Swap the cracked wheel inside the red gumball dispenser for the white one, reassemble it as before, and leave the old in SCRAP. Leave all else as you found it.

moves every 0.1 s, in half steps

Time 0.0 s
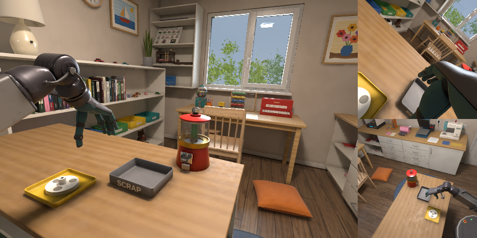C514 R436550384500600499529501596093t515490622i521603619m504605623r487605619l472601598e423511335

hold
R500498502
R500494502e498492500
R502486500
R502478500e500478500
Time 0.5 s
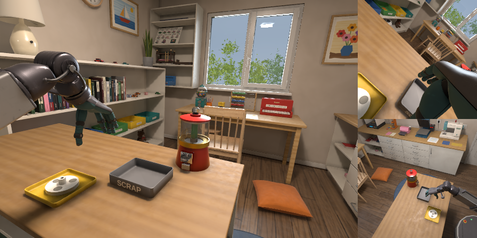C514 R436549384500600499529501596093t515490622i521603619m504605623r487605619l472601598e423509336

R502470500e500470500
R500462502e500462500
R500458502e500460502
R500454500e500456500
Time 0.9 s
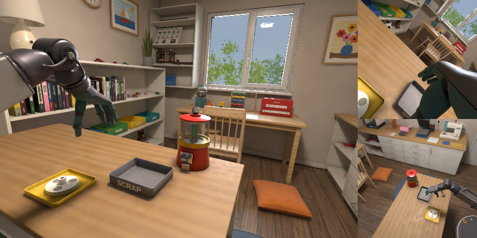C514 R436541384500600500529500596093t515490622i521603619m504605623r487605619l472601598e423502336

R502458500e500458500
R502462500e500460500
R502458502e500456502
R502456502e500454500
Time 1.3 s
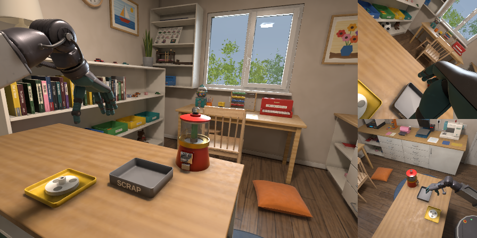C514 R436533384500600500529500596093t515490622i521603619m504605623r487605619l472601598e423492336

R500452502e502454502
R500456500e500456500
R500458500e500458500
R502454502e500452502
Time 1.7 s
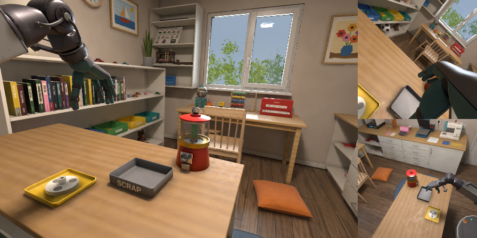C514 R436522384500600500529500596093t515490622i521603619m504605623r487605619l472601598e423483335

R502452502e500452502
R502452500e500452500
R502454500e500454500
R502456502e500454500
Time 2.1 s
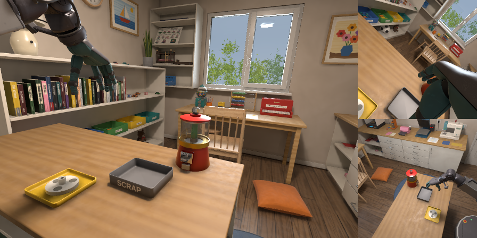C514 R436512384500600500529500596093t515490622i521603619m504605623r487605619l472601598e423473336

R500456502e498454502
R500454500e500454500
R502452500e500452500
R502452502e500452502
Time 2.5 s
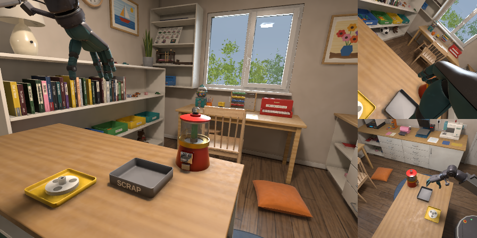C514 R436502384500600500529500596093t515490622i521603619m504605623r487605619l472601598e423463335

R502454502e500452502
R500456502e500456500
R502462500e500462500
R502458500e500458500
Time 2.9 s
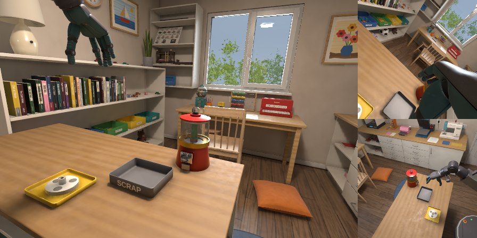C514 R436493384500600499529501596093t515490622i521603619m504605623r487605619l472601598e423454336

R502454502e502456502
R500458502e500456502
R500458502e498456502
R502454500e500454500
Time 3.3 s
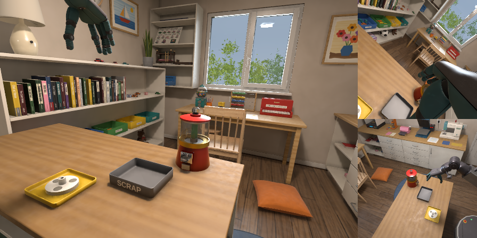C514 R436484384500600500529501596093t515490622i521603619m504605623r487605619l472601598e423444336

R502452500e500452500
R502454502e500454502
R500454502e500454502
R502458502e500456500
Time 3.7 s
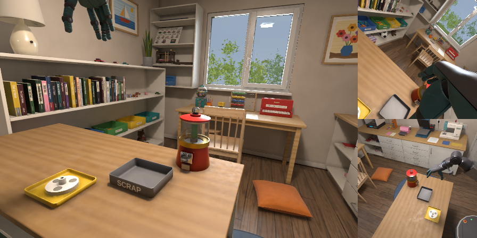C514 R436475384500600500529501596093t515490622i521603619m504605623r487605619l472601598e423434336

R502464500e500462500
R502470502e500468500
R500476502
R500484502e500484500
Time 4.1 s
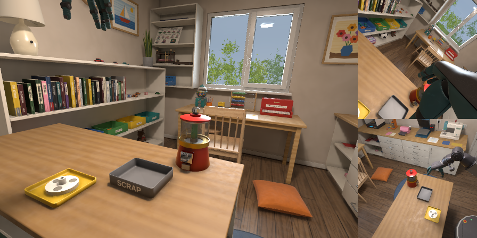C514 R436467384500600499529501596093t515490622i521603619m504605623r487605619l472601598e423427336

R502490500
hold
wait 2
Rm500498500
Ri498500500m500480500r500490503l500497501
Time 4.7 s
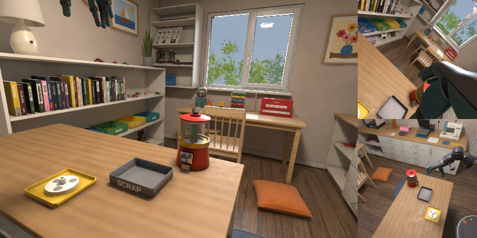C514 R436466384500600500529500596093t515490622i521603619m504605623r487605619l472601598e423426335

Ri496500500m500457492r500466500l501481506
Ri495500499m502441473r502439482l505453501
Rm502455468r503442465l509439479
Rm502477477r505462460l509453470
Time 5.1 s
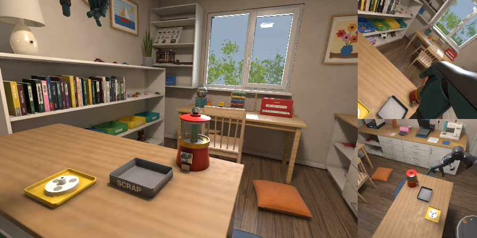C514 R436466384500600500529500596069t515490622i516603619m505545601r488546606l475556600e423426335

Rm501493490r503486474l507478475
Rm500496493l503494486
Rt500501500i500499500r500499495l502498493
R504502491500508500500t500504500i500496501m500498496
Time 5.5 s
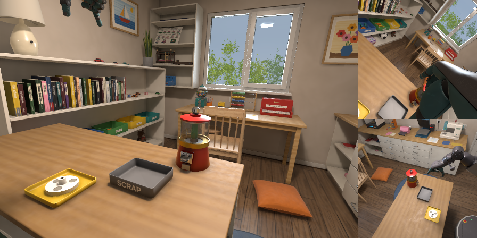C514 R436466384500600500529500596065t515490622i516603619m506538589r491532580l481533574e423426335

R511506475500518500500t500508500i499494502
R515508460500526500500t500510500i499492502
R519510450500532500500t500511500i500493502
R521512446500538500500t500511500i500493502
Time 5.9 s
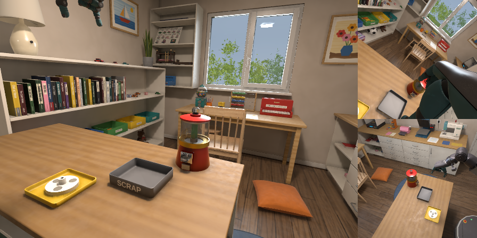C514 R439468376500600500545500589050t515501622i515595621m506536587r491532578l481532571e421428329

R522512446500538500500t500511500i500493502
R522512446500538500500t500510500i500491501
R522512446498538500500t500507500i500490501
R520512444498538500500t500505500i500494501
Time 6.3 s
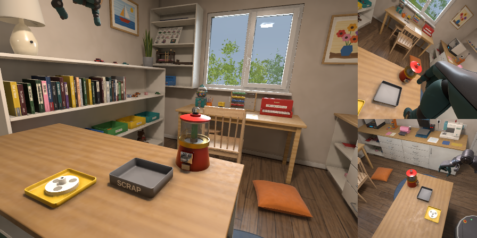C514 R443470364499600500568500573032t515513622i515584623m506536587r491532578l481532571e418431321

R520512444500538500500t500504500i500494500
R522512444500538498500t500499500
R522512446498538498500t501507499i501482499m500499498r500499497l501500498
R521512446498538500500t500496500i500499500m501500500r500500499l501500500
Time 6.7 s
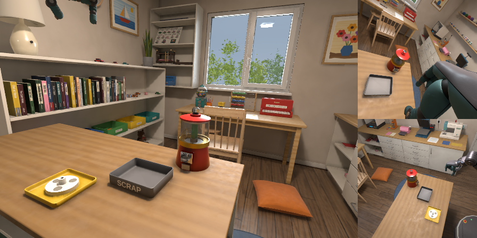C514 R447473352500600501586500551024t515516622i516576623m506536587r491531578l481532571e416434314

R521512446498538500500t499499500i499502500m500500501
R521514446498538500500t499498500m500501501r500500501
R521514446498536500500t500502500
R522512446500538500500
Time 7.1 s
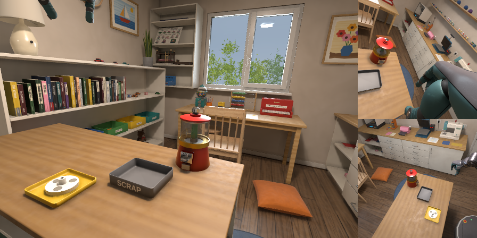C514 R451475340500600500597500526026t515516622i515577623m506537587r491531578l481532571e416437309

R522512446500538500500
R521512446498538500500t500501500
R521512446498536500500
R520512452498534500500
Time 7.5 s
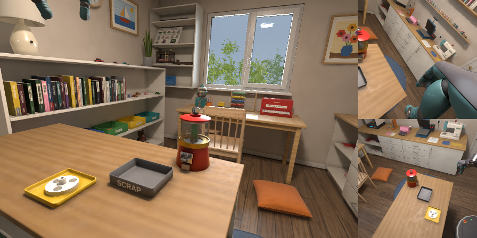C514 R456478328500600501600500499024t515517622i515577623m506537587r491531578l482532571e418439304

R518510461498528500500
R511506477498518498500
R504502491
hold
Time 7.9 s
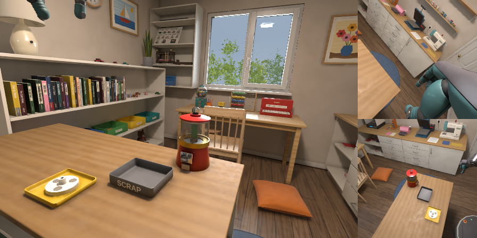C514 R458479322500600500599500484024t515517622i515577623m506537587r491531578l482532571e419440303

hold
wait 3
R503502503
hold
hold
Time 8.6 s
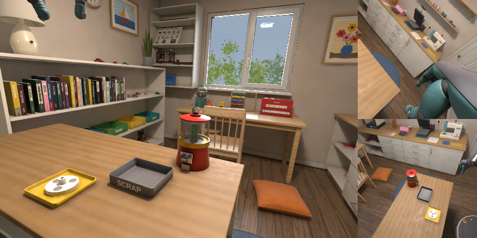C514 R458479322500600500599500485024t515517622i515577623m506537587r491531578l482532571e419440303

hold
B501499500
B505495500
R503500503 B513487500
B522478500
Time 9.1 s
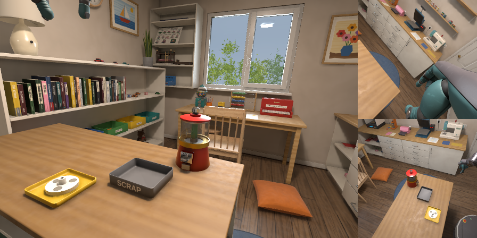C514 R460479323501600500599499485024t515517622i515577623m506537587r491531578l482532571e422440305

B529470500
B536464500
B541459500
B545455500
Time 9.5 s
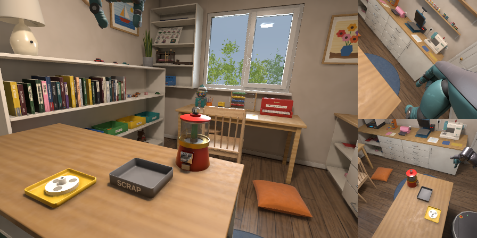C514 R476479332500600500599500485024t515517622i515577623m506537587r491531578l482532571e440440315

B547452501
B547452501
B546453500
B544456500
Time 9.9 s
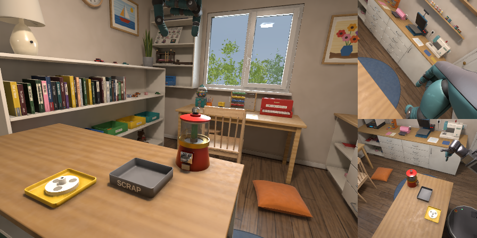C514 R504479346500600500599500485024t515517622i515577623m506537587r491531578l482532571e465440327

B541459500
B535465500
B528472500
B520480500
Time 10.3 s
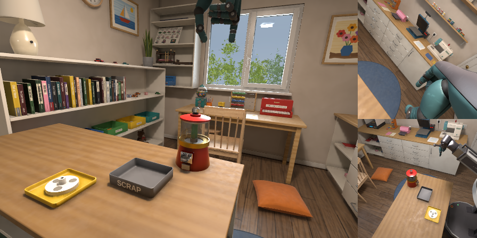C514 R522479356500600500599500485024t515517622i515577623m506537587r491531578l482532571e484440338

B512488500
hold
hold
hold
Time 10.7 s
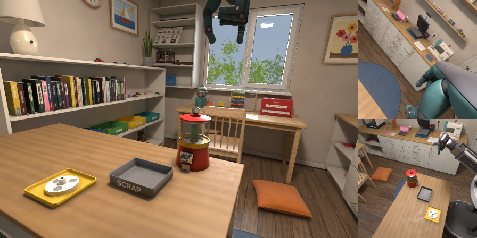C514 R526479359500600500599500485024t515517622i515577623m506537587r491531578l482532571e487440340

hold
hold
hold
hold
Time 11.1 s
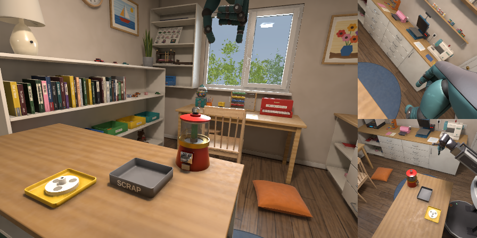C514 R526479358500600500599500485024t515517622i515577623m506537587r491531578l482532571e487440340

R500508516500492500500
R499518533500484500500
R497528552500474500500
R496534564500466500500
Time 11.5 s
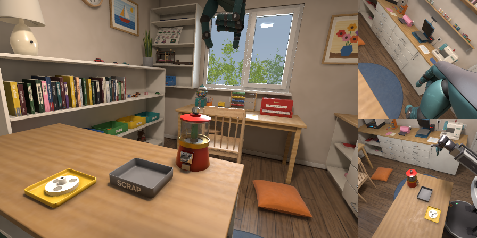C514 R526482364500600500600500496024t515517622i515577623m506537587r491531578l482532571e487443342

R496538573500462500500
R496540575500462500500
R496540575500462500500
R496540573502462500500
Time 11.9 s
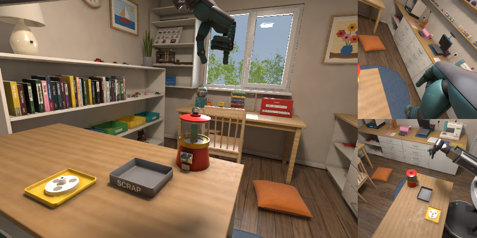C514 R525490379501600499597500522024t515517622i515577623m506537587r491531578l482532571e488449349

R496540573502462502500
R496538573502462502500
R496538573502462500500
R496538573502462500500
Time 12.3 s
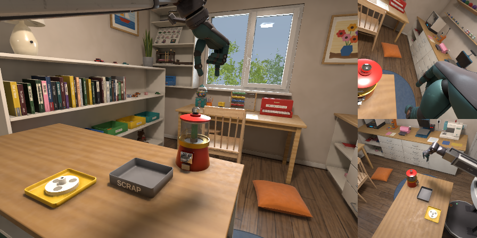C514 R524499394500600500588500548024t515517622i515577623m506537587r491531578l482532571e490455356

R496540573500462500500
R496540573500462500500
R496540575502462500500
R496540573502462502500
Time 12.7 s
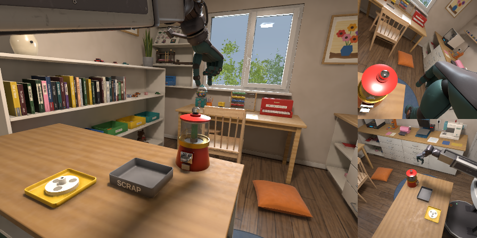C514 R522507410501600499571500570024t515517622i515577623m506537587r491531578l482532571e494462366

R496538573500462502500
R498538572500462500500
R498538572502462500500
R498538570502462502500
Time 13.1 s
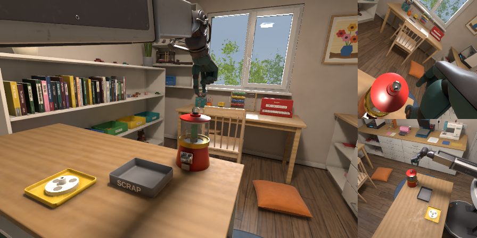C514 R521515425501600499549500587024t515517622i515577623m506537587r491531578l482532571e500468377

R497532558502470502500
R499522541502478500500
R499512521500488500500
R502504508
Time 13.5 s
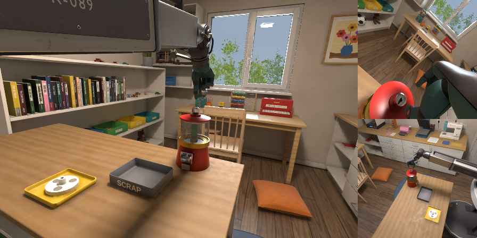C514 R521520434501600500534500594024t515517622i515577623m506537587r491531578l482532571e504472384

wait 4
R500500500
hold
hold
R502500500
hold
hold
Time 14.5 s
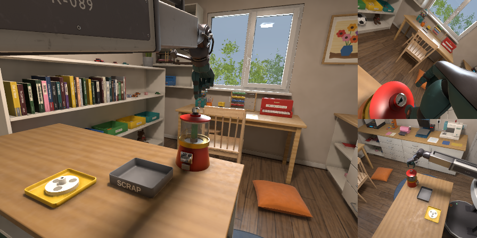C514 R521520434500600500534500594024t515517622i515577623m506537587r491531578l482532571e504472384

R498508500500508502500
R496516499502516502500
R494524499502526500500
R494524499500538500500
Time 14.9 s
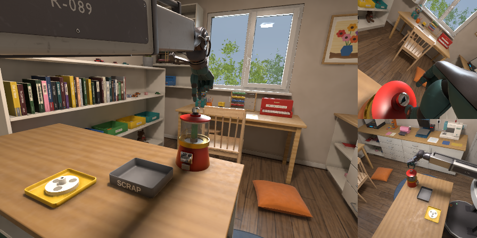C514 R520523433500600501544500590024t515517622i515577623m506537587r491531578l482532571e501475384

R496518501498558500500
R498510500500578500500
R498506502500588500500
R500504502500590500500
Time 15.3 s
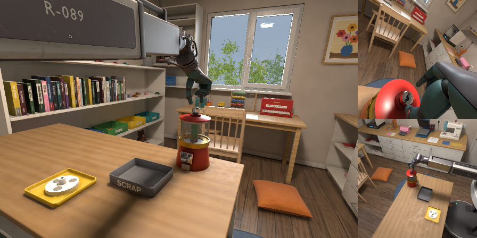C514 R519526433499600501578500563024t515517622i515577623m506537587r491531578l482532571e490477391

R500504502500590500500
R500504500500590500500
R500504500498592500500
R500502502498590500500
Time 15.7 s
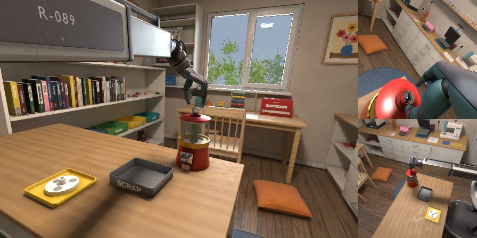C514 R519527433500600502600500502024t515517622i515577623m506537587r491531578l482532571e484478406

R500502502498590500500
R500504500498588500500
R500502502496570501500
R502500502497548503500
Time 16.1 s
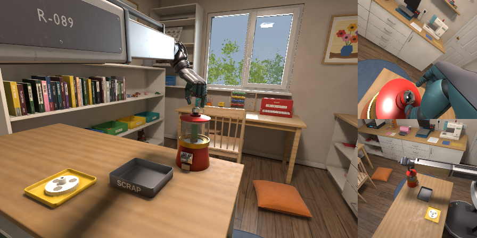C514 R518527434501600501579500439024t515517622i515577623m506537587r491531578l482532571e487478423

R502500500498524502500
hold
hold
hold
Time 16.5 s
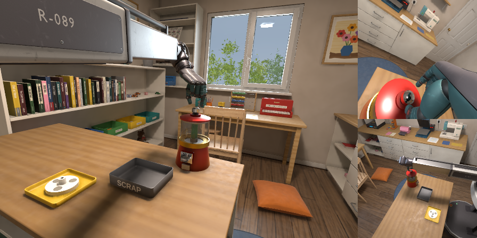C514 R518527433501600500572500431024t515517622i515577623m506537587r491531578l482532571e489478426

R500516502
R501530504498502502500t500501500i500498500
R501536504t500505500i500494500
R502532502t500508500i500491500
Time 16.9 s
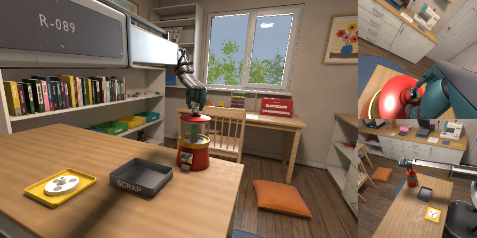C514 R518533434500600499572500430020t515520622i515574623m506537587r491531578l482532571e490482427

R502520500t500510500i500490500
Rt500502500i500499500
Rt500501499i501496499m500499499r500500499l501500499
Rt501505497i502490498m500498496r500499496l501500497
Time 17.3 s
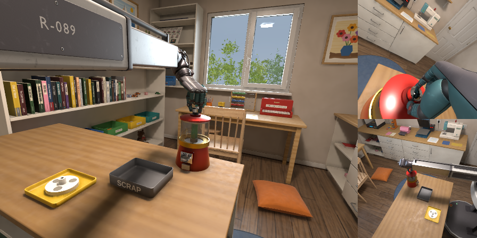C514 R519535434500600500572500430013t515525622i515570623m506536587r491531578l482532570e490484427

Rt501512496i502484497l502499496
Rt501510497m500498496r500499496l502499496
Rt501510497i502485497m500498496r500499496l502500496
Rm500498496r500499496l502500496
Rm500499496r500499496l501500496
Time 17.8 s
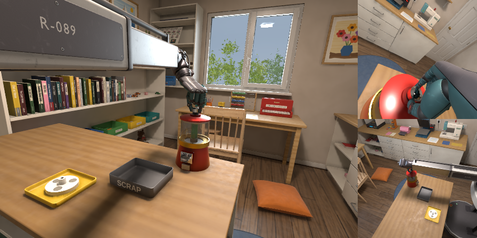C514 R519535434500600499572500430009t515527621i516569623m506534581r492530573l483531564e490485427

Rm500499496r500499496l501499496
Rm500499496r500499496l501499496
Rm500499496r500499496
Rm500499496r500499496l500500498
R500498502500494500500m500499496r500500496
